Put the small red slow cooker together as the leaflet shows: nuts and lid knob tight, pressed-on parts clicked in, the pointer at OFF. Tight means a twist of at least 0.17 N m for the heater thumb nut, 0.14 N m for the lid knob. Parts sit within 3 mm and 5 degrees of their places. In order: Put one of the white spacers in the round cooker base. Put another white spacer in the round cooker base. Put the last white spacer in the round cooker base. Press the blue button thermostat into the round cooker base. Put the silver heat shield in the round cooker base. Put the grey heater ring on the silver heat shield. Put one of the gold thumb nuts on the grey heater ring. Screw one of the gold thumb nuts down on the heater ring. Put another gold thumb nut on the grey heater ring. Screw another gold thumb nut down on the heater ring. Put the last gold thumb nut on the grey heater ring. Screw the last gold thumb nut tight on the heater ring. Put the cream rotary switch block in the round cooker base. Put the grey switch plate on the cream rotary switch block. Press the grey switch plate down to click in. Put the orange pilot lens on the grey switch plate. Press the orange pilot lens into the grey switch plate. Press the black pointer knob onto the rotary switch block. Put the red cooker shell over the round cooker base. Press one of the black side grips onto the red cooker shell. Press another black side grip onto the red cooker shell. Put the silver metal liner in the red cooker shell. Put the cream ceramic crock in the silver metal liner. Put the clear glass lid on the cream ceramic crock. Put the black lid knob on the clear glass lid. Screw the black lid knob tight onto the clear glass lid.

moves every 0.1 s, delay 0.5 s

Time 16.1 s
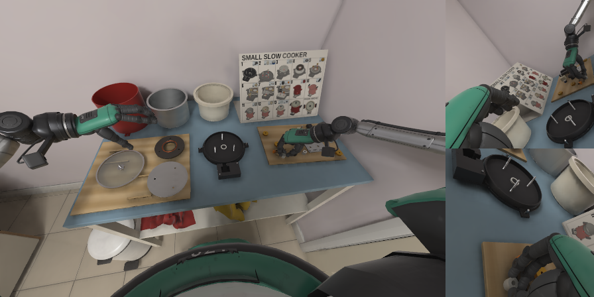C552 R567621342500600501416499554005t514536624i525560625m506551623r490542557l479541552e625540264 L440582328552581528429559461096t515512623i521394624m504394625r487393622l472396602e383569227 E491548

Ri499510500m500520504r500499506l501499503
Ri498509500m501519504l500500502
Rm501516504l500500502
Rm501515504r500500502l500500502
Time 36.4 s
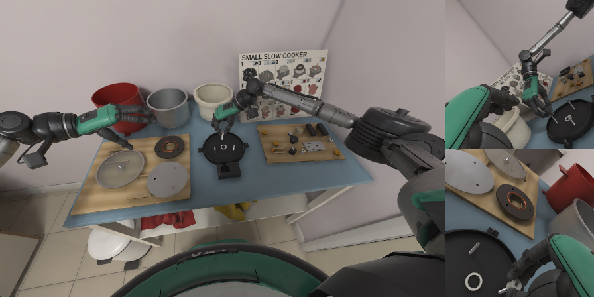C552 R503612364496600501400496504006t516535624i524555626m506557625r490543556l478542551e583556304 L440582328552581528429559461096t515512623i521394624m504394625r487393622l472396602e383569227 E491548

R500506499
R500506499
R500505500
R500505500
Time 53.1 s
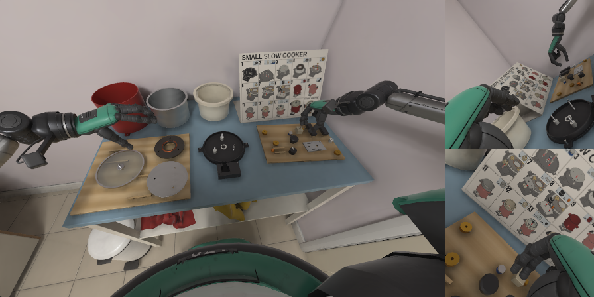C552 R591598359498600502478498597027t515526625i523568626m507568625r490540566l478539560e627533257 L440581328552581528429559461096t515512623i521394624m504394625r487393622l472396602e383569227 E491548

R539509506500502500500
R525514503
R512515501500501499500
hold
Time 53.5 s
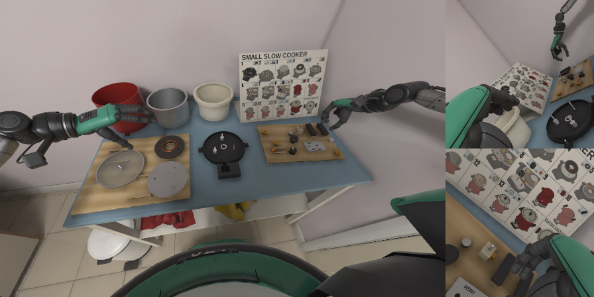C552 R613598362498600501483498599027t515526625i523568626m507568625r490540566l478539560e627532256 L440581328552581528429559461096t515512623i521394624m504394625r487393622l472396602e383569227 E491548

R500502500
hold
hold
R496510498t500502500i500498500
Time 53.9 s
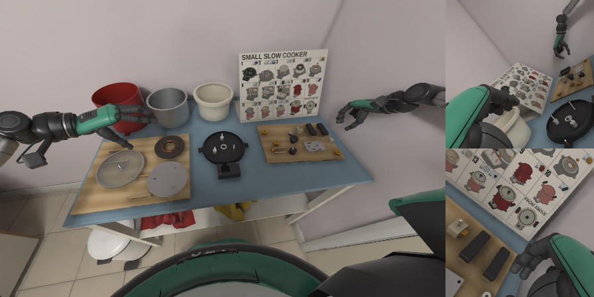C552 R628602364498600501486498599027t515526625i523568626m507568625r490540566l478539560e626534259 L440581328552581528429559461096t515512623i521394624m504394625r487393622l472396602e383569227 E491548

R493522497t500506499i500496499m500497499r500500499l501500499
R492530496t500501500i500498500m500498500r500500501l501500500
R493532496r500500501
R496527498t500498500
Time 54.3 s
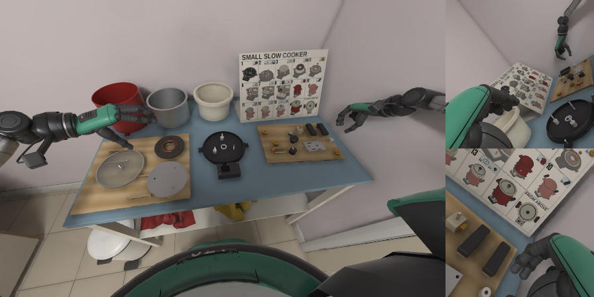C552 R628604364499600501486498599027t515526625i523568626m507568625r490540566l478539560e626535259 L440581328552581528429559461096t515512623i521394624m504394625r487393622l472396602e383569227 E491548

R499520499
R500511499
Ri501504500
hold
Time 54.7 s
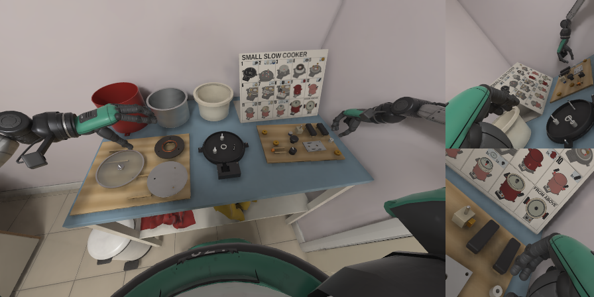C552 R626613363499600501486499599022t515529624i523565626m507566625r490540566l479539560e626537261 L440581328552581528429559461096t515512623i521394624m504394625r487393622l472396602e383569227 E491548

Ri501504500
R500500501
Rt500505500i500497500m500495500
hold
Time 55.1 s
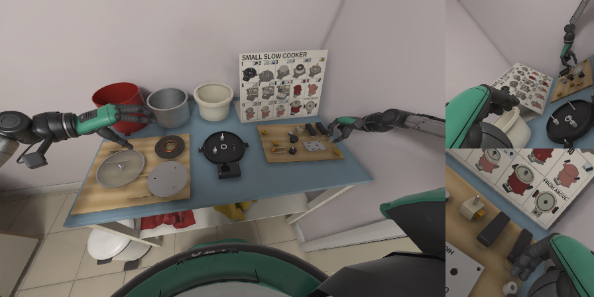C551 R625620362499600502487498599022t515528624i523563625m507566625r490540567l479539560e626539262 L441581328552581528429559462096t515512623i521394624m504394625r487393622l472396602e383569228 E491548

Rm500495500
Rt500504500i500496500m500495500
Rt500504500m500495500
Rt500504500i500496500m500495500
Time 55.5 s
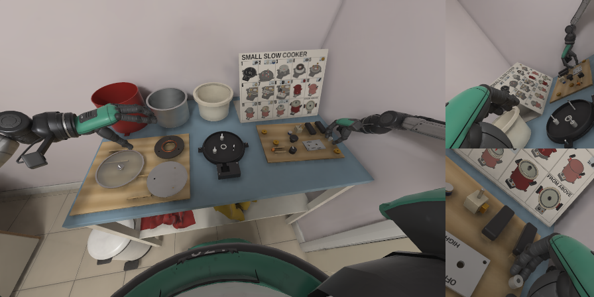C552 R625621362499600502486498599023t515528624i524565625m507566625r490540567l479539560e625539262 L440581328552581528429559461096t515512623i521394624m504394625r487393622l472396602e383569227 E491548

Rt500499500i500496500
Rt500504499i499499500m499498499r500500499l500500499
Rt501510497i499498499m499496498r500500497l500500498
Rt502516495i499496498m499495497l500500497
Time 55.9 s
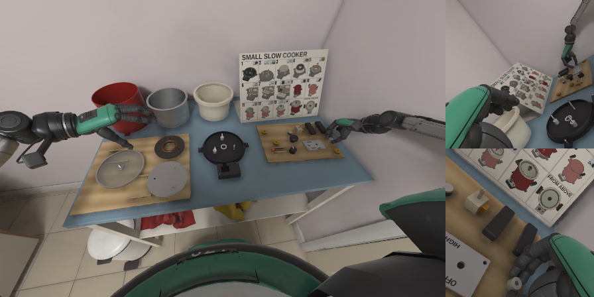C552 R625621362499600501486498599011t515533624i524561625m507559625r490540567l479539560e625539262 L440581328552581528429559461096t515512623i521394624m504394625r487393622l472396602e383569227 E491548

Rt501514495i499494498r500500497
Rt501513496i499492498m500493497r500500497l501500497
Ri498492497r500500497
Rt500512496r500500497l501501498
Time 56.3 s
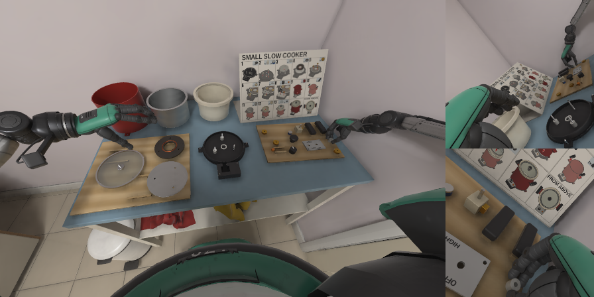C552 R625621362499600501486498599009t515534625i524559625m506556626r490540566l479539559e625539262 L440581328552581528429559461096t515512623i521394624m504394625r487393622l472396602e383569227 E491548

Rm500494497r500500497l500500498
R500494500
R500484500i499493498r500501497l500500498
R492477499
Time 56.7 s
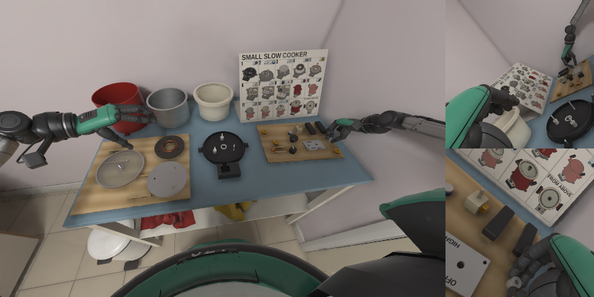C552 R625621362499600501486498599006t516537624i524559626m506556625r490540562l479539556e625539262 L440581328552581528429559461096t515512623i521394624m504394625r487393622l472396602e383569227 E491548

R476478497
R462484495r499501499l500501499
R454491494
R451497494
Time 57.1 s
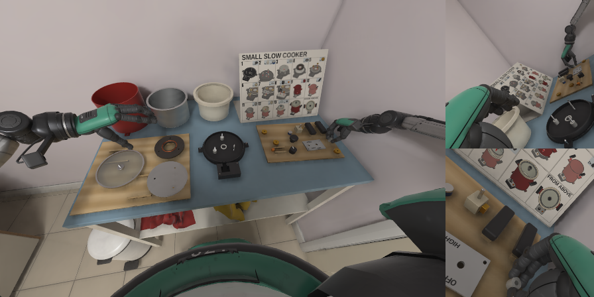C552 R625619362499600501486499599006t515536624i524559625m506556625r491540559l479539554e626538261 L440581328552581528429559461096t515512623i521394624m504394625r487393622l472396602e383569227 E491548

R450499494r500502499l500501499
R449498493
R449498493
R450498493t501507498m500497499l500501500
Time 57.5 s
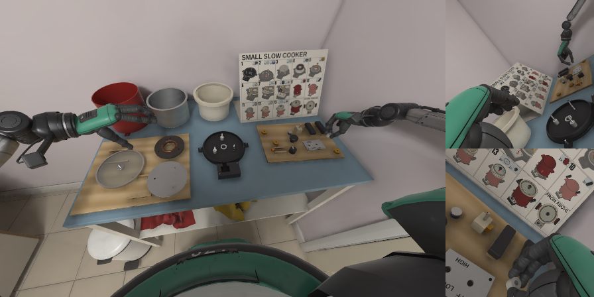C552 R613611361499600502486498599006t515536624i524559625m506556625r490541557l479540552e627535258 L440581328552581528429559461096t515512623i521394624m504394625r487393622l472396602e383569227 E491548

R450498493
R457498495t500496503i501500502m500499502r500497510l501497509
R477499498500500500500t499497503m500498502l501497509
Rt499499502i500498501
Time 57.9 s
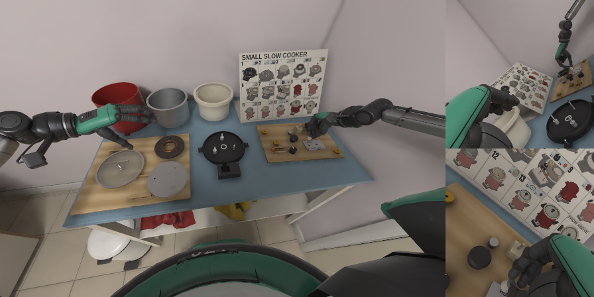C552 R591610358499600501486499599000t515544622i523554624m506552623r490543556l478541551e626536260 L440581328552581528429559461096t515512623i521394624m504394625r487393622l472396602e383569227 E491548

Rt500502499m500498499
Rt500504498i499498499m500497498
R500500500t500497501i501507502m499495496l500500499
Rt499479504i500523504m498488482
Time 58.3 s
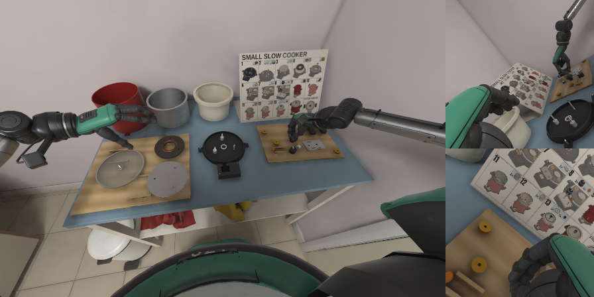C552 R572610356499600501486499599000t516542623i524554625m506552625r490540561l479539556e624540265 L440581328552581528429559461096t515512623i521394624m504394625r487393622l472396602e383569227 E491548

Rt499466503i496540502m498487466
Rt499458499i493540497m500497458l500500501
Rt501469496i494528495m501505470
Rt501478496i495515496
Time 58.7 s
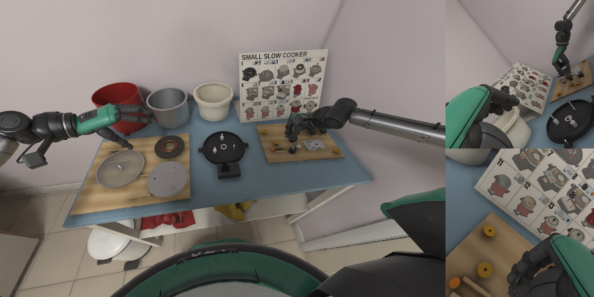C552 R572610356499600501486499599000t515542624i523553625m507550625r490540566l479539560e624540265 L440581328552581528429559461096t515512623i521394624m504394625r487393622l472396602e383569227 E491548

Rm501503496
hold
hold
hold
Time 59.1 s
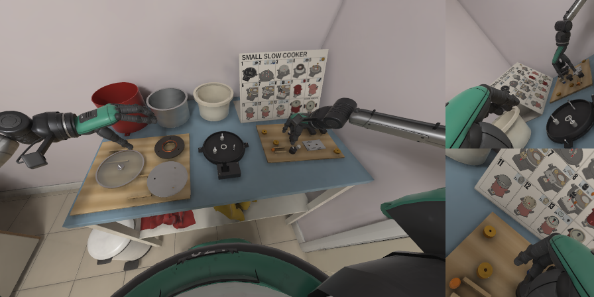C552 R572610356499600501486499599049t514503627i519596627m505539583r490540566l478539559e624540265 L440581328552581528429559461096t515512623i521394624m504394625r487393622l472396602e383569227 E491548

R501499499502498497500t500510501i500495501
R503500497503495494500t500515501i500489501
R504501496504491491500t500515501i500488501
R505500496505489490500t500512500
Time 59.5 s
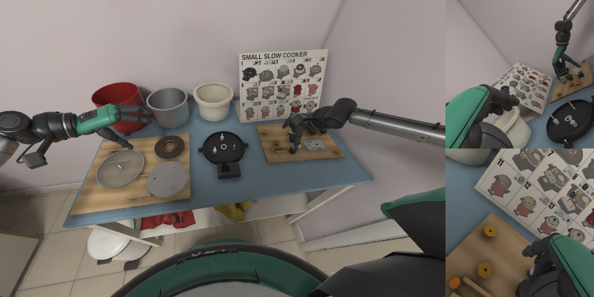C552 R572610356499600501486499599071t515488623i515604624m506544575r490540566l478539560e624540265 L440581328552581528429559461096t515512623i521394624m504394625r487393622l472396602e383569227 E491548

R505500496506489489500t499513500i499492499
R506501495506489488500t499513500i499491499
R506502495506488488500t500512500i500490500
R506502495506488488500t500510500i500489500
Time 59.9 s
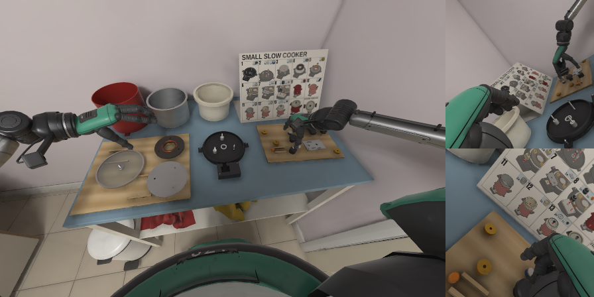C552 R573610355507600505479497598051t516502624i515592626m506544575r490540566l478539560e625540264 L440581328552581528429559461096t515512623i521394624m504394625r487393622l472396602e383569227 E491548

R506502495506488488500t500508500i500488500
R507501495506488488500t500498500i500498500
R507501495506488489500t501504499i501493499m500500498r500500499l501500499
R507502495506489489500t500503500i500495500m500500499r500501500l501500500
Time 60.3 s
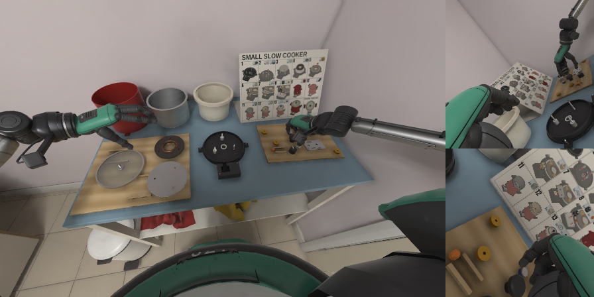C552 R576611354522596516462493592031t515517625i515582625m506544575r490540566l478539560e626538261 L440581328552581528429559461096t515512623i521394624m504394625r487393622l472396602e383569227 E491548

R506502495505489489500t500504499i500495499l500500499
R506502495505490489500t500499500i499500500m500500501r500500501l500500501
R505501496504492492500t500502500i500498500l500501500
R503501497503495495500t501507499i501492499m500500498r500500498l500500498
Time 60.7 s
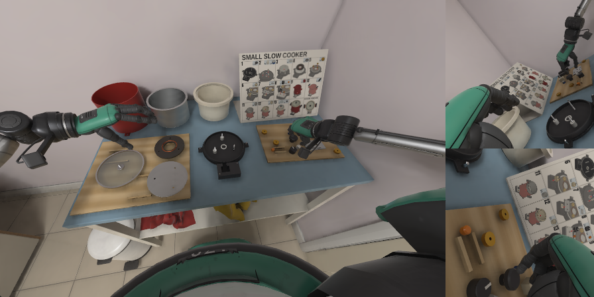C552 R580611352535589530445494583022t515522624i515573625m506544574r490540566l479539560e627536258 L440581328552581528429559461096t515512623i521394624m504394625r487393622l472396602e383569227 E491548

R502501499502497497500t500501500i500499500m500500501r500500499l500500499
Rm500500501r500500501l500500501
Rr500500501
hold
